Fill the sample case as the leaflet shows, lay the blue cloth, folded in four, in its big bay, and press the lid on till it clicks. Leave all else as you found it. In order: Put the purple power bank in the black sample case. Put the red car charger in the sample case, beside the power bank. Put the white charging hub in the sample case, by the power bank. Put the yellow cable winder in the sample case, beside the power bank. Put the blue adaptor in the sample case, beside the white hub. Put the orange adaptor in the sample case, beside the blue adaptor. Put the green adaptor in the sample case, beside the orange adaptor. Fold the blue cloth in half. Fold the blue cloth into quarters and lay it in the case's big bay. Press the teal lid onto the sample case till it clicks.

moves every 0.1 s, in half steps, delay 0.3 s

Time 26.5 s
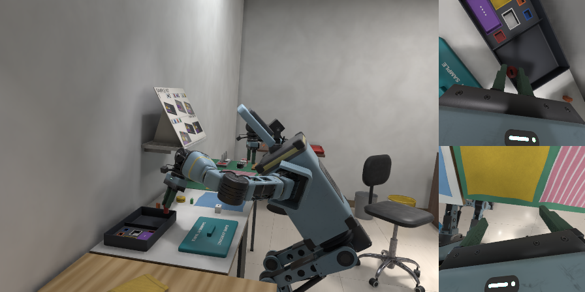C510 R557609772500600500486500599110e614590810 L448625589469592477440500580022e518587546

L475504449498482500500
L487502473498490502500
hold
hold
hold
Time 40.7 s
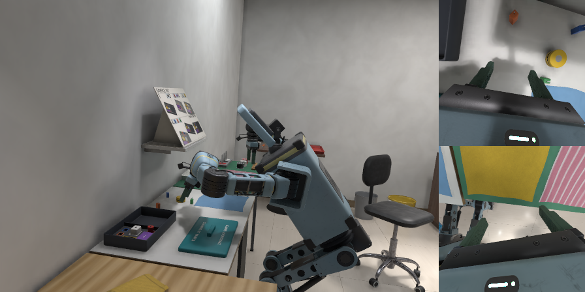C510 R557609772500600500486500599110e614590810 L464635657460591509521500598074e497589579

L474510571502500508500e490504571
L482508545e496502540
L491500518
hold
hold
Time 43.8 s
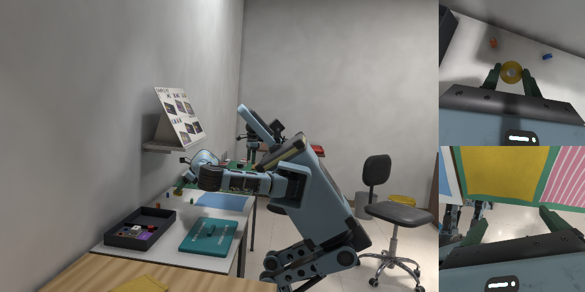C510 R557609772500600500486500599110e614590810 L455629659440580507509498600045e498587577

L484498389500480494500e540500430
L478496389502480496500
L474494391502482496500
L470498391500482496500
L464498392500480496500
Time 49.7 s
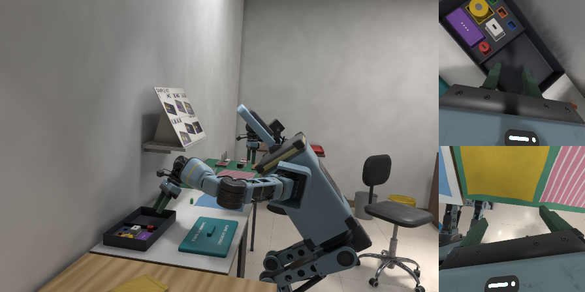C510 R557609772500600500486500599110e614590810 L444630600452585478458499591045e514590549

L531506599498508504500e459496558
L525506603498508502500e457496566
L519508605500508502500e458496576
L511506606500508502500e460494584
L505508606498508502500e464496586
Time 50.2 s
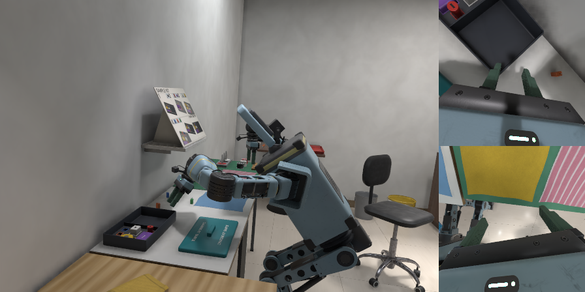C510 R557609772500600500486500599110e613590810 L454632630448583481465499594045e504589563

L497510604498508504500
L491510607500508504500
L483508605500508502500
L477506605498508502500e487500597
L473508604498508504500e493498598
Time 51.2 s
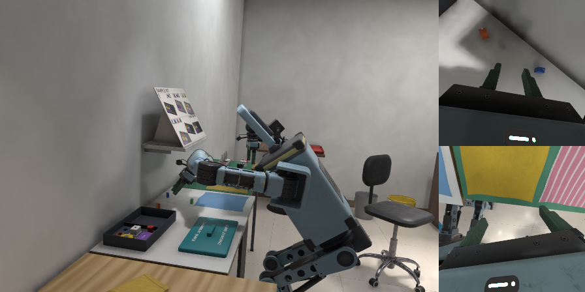C510 R557609772500600500486500599110e614590810 L448637683442581487478500598045e494590615

L487500529e508504530
hold
L498500500
hold
L500500500
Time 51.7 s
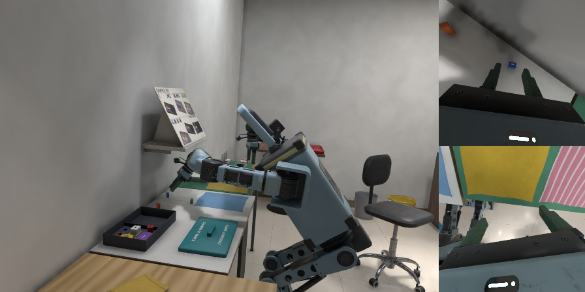C510 R557609772500600500486500599110e614590810 L443638696441580489482500598045e496591628

L494512500
L488524501500498500500
L484526499
L482522499
L488512499
L496504498
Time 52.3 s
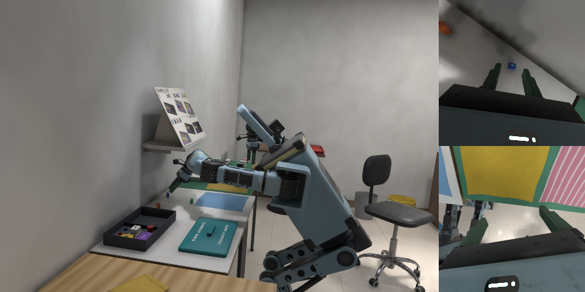C510 R557609772500600500486500599110e614590810 L442641696441580489481500598045e496593629

hold
L500500500500500500460
L500500500500500500460
L500500500500500500460
L500500500500500500469
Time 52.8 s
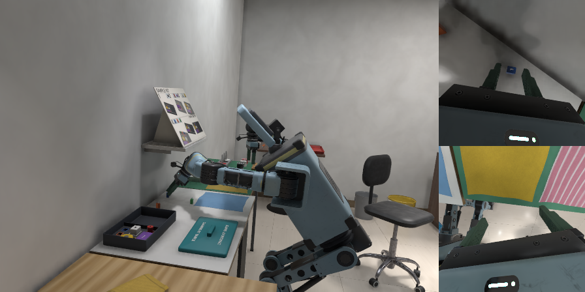C510 R557609772500600500486500599110e614590810 L440644696441580489481500598045e496594629

hold
hold
L508492496
L519478489500502500500
L530474468500504500500
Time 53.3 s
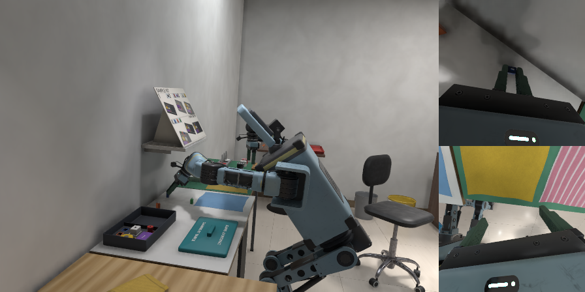C510 R557609772500600500486500599110e614590810 L440643696441580489481500598018e496594629

L543486440500506500500e484484421
L544490416500508500500e485484399
L533482402498510500500e492480386
L523470399498508498500
L519466397500508498500
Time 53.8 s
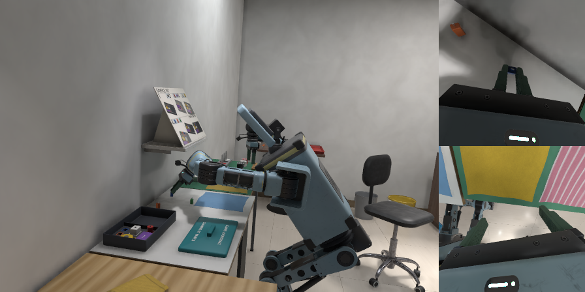C510 R557609772500600500486500599110e614590810 L448639684440579492486499599018e493591613

L517468399500510498500
L513470397500510498500e526486387
L507472396498508500500e534486388
L497476396498508500500e541494394
L487480397500510498500e547500399
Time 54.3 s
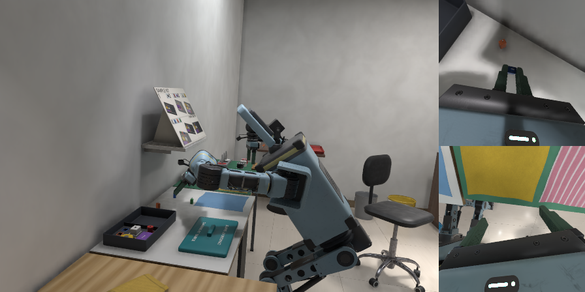C510 R557609772500600500486500599110e614590810 L453630657439580498495499600018e497587582

L477486397500510498500e551508405
L469490399500508500500e552512417
L459496402500508500500e550510429
L449500404500510500500
L443502409500510500500
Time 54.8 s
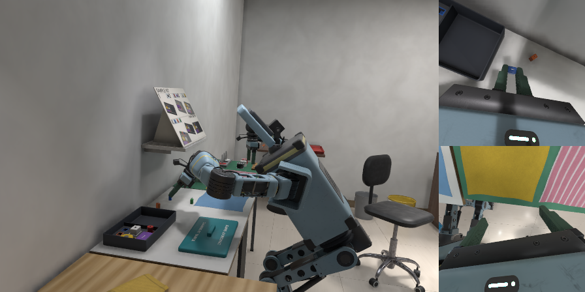C510 R557609772500600500486500599110e614590810 L448625626439580503504500600018e509587556

L441506411500510500500
L439506413500510500500
L437508413500508500500
L437506413500508500500e513502487
L440506415500510500500
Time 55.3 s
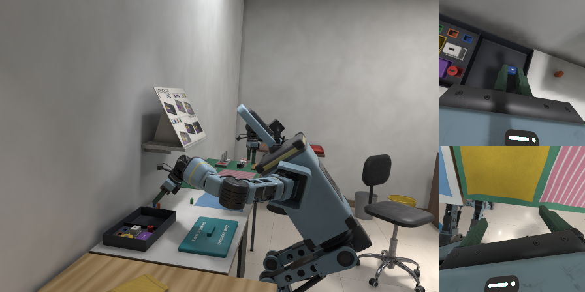C510 R557609772500600500486500599110e614590810 L434626604440580508513499599018e519591544

L440506415500510500500
L446506425500508500500
L457504440498506502500
L472502461498504502500
hold
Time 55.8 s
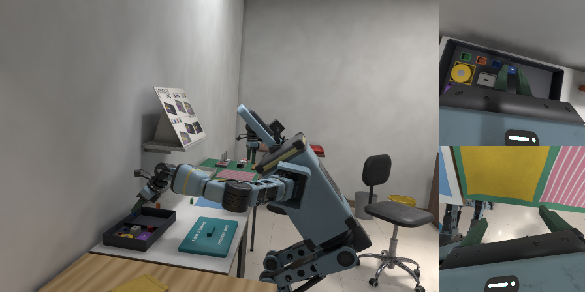C510 R557609772500600500486500599110e614590810 L418628581441580513521499598018e520593543

hold
hold
hold
L498510498500502494500
L498522498497502488500
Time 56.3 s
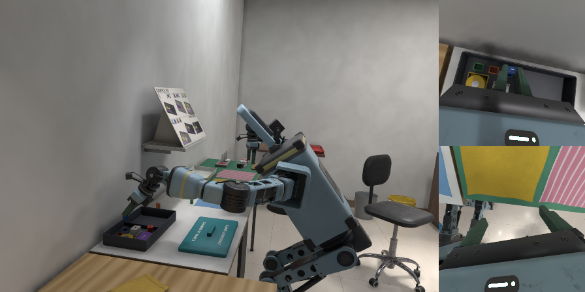C510 R557609772500600500486500599110e614590810 L414628576441579514522500597018e519593544

L498534500497500484500
L500538500495498482500
L500534500495500484500
L500526502497500488500e481496519
L500520500500500492500
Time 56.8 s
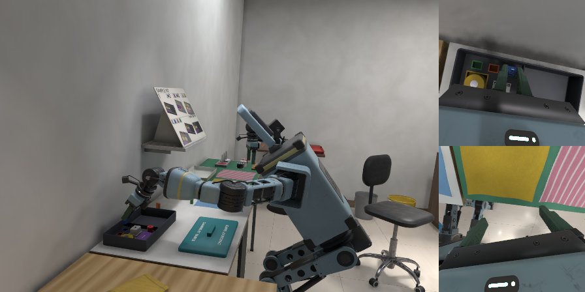C510 R557609772500600500486500599110e614590810 L414635576450586512523500597018e515594548

L498514500500500498500
L494510500500500502500
L488506503500500508500
L492506502503500514500
L500506500505500520500
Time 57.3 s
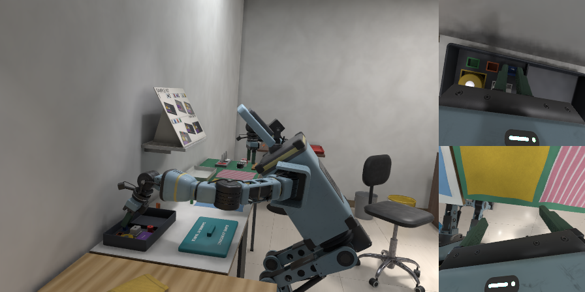C510 R557609772500600500486500599110e614590810 L413640576455588511523500597018e513594551

L506506496505500520500
L508508498505500516500
L506506500
L504508500
hold
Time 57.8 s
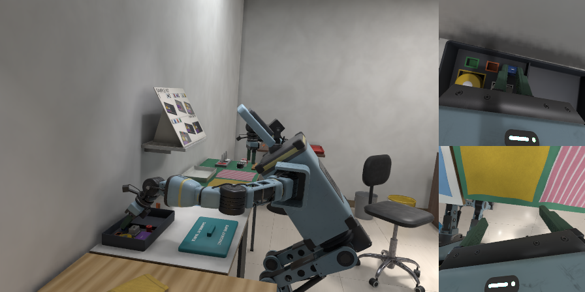C510 R557609772500600500486500599110e614590810 L413642576441579514523500597018e518597545

hold
L502504498500500498510
L502504498500500498506
hold
hold
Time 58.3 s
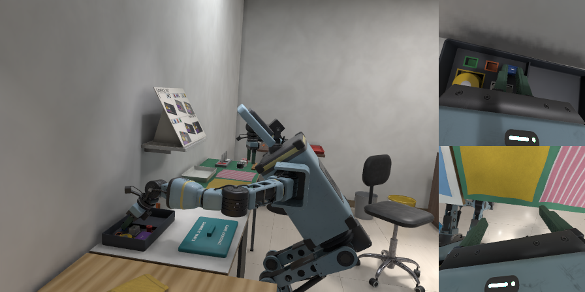C510 R557609773500600500486500599110e614590810 L413642576441579514523499597021e519597544

hold
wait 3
L500496500
L500472502
L502448504
L509440524
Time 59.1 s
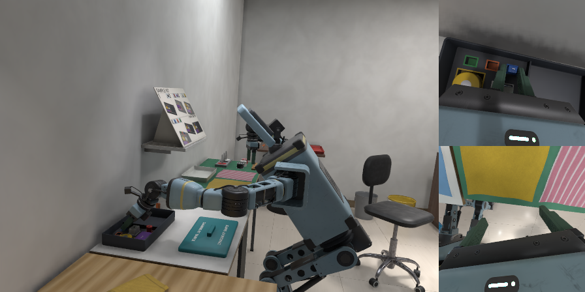C510 R557609772500600500486500599110e614590810 L414642576441580514523499597024e519597544

L516446543500502500521
L523460559e500480502
L526470569500502500500
L528478571
L530482573500502500500
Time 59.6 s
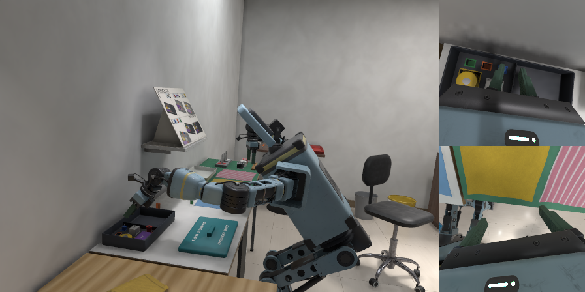C510 R557609772500600500486500599110e614589810 L417629584441580515524499597044e519593544

L530486575500504500500
L532494576e489490513
L538506586500504500500e487490515
L545516592
L547524594498504500500
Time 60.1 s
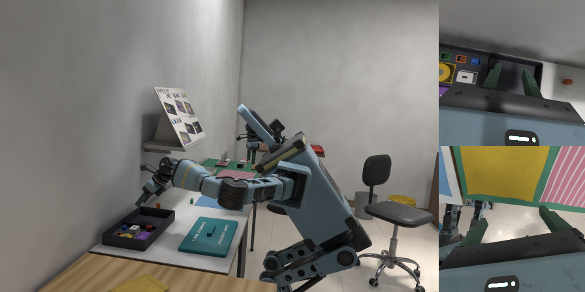C510 R557609772500600500486500599110e614589810 L425625604442580516526499597045e516590547

L545530596500504500500
L543532594500504500500
L535532596500504500500e466498546
L511526598500504500500
L485518595500504500500
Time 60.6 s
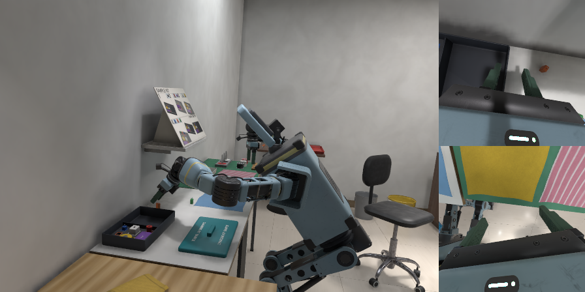C510 R557609772500600500486500599110e614590810 L437631630442580518529500596045e510591555

L470512576
L469504552500502500500
L479500525
hold
hold
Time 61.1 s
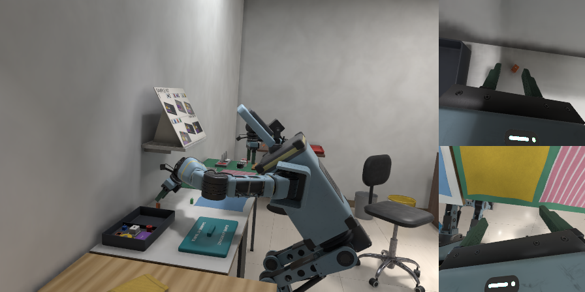C510 R557609773500600500486500599110e614590810 L434636651443580519532500595045e500592572

hold
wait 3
L500500498
hold
hold
hold
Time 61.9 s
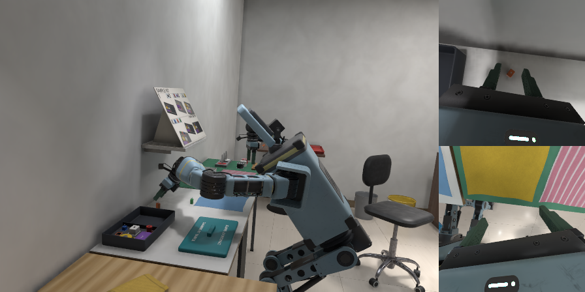C510 R557609772500600500486500599110e614590810 L433636652443580519532500595045e499592573

L502500500500492500500
L502500500500482500500
L504500502500474500500
L506500502500468502500e489492529
L506500502500464502500
L508502504500464500500
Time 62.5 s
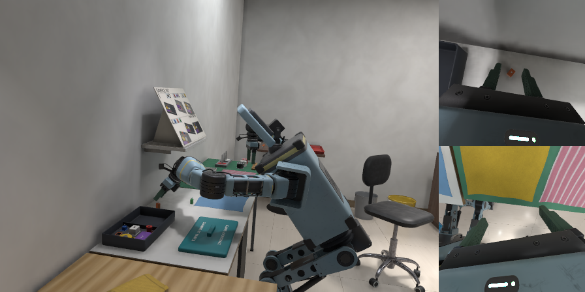C510 R557609772500600500486500599110e614590810 L434636652441580515524500597045e498591575

L506504504500464500500
L506504502500464500500
L506504502500464500500e490494543
L506504504500464500500
L506502506500464500500
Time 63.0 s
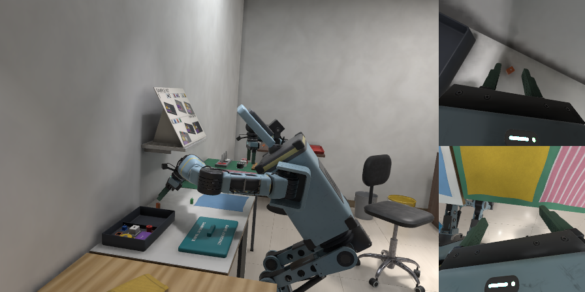C510 R557609772500600500486500599110e613590810 L435636653440580495491500600045e495591585

L504502506500466500500
L504502506500466502500
L504502506500464502500
L504502506500464500500
L504502506500466500500e498498546
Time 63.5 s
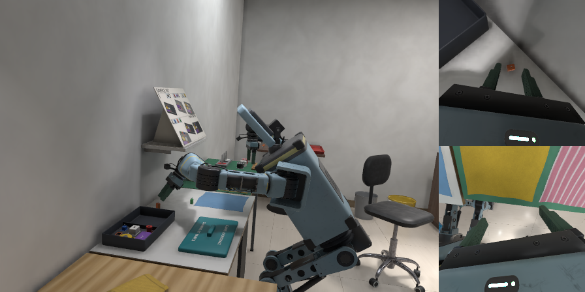C510 R557609772500600500486500599110e613590810 L437637654445580475459500591045e493591596

L504502504500474500500
L502500502500482500500
L502502502500490500500
hold
L500500500
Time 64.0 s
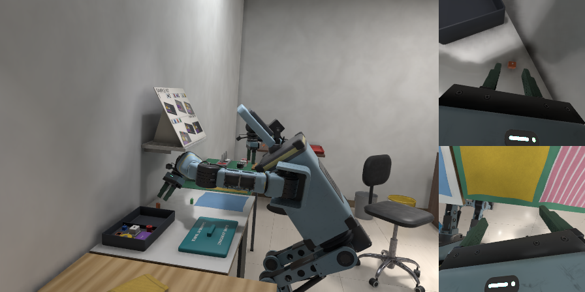C510 R557609773500600500486500599110e613590810 L438638655454579460434500575045e493591607

hold
L498502500
L492512498502498500500
L486522495
L484526491500498500500
L485522489
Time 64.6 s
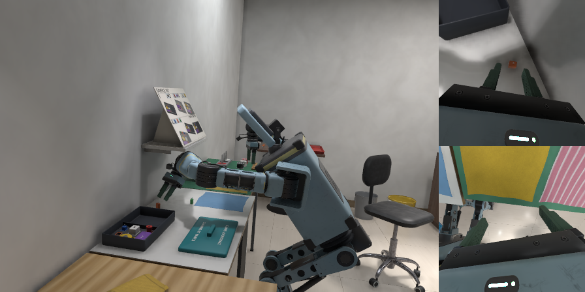C510 R557609772500600500486500599110e613590810 L438638655455579459432500573045e493592608

L492512492
hold
hold
L500500500500500500460
L500500500500500500460
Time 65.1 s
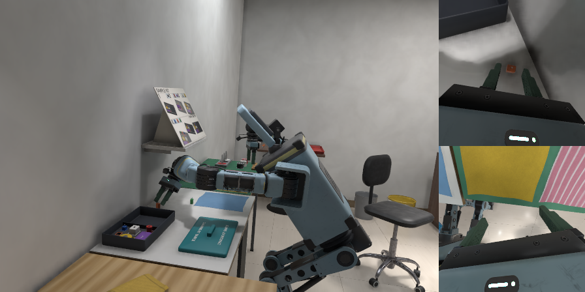C510 R557609772500600500486500599110e614590810 L434643653456580458431500572045e493594607

L500500500500500500460
L500500500500500500472
hold
hold
L502498498
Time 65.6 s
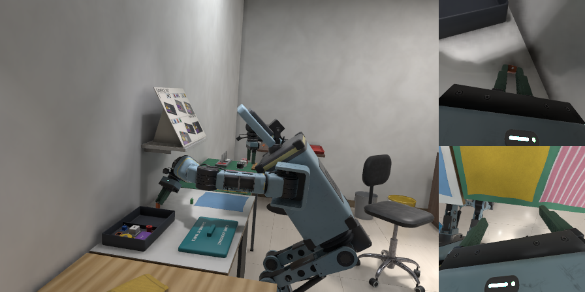C510 R557609772500600500486500599110e614590810 L434643653456580458431500572018e493594607

L509482489500504500500
L523466477500510500500
L542462454500520500500e506472418
L555470435500528500500
L560472423500532498500
L558472419500532498500
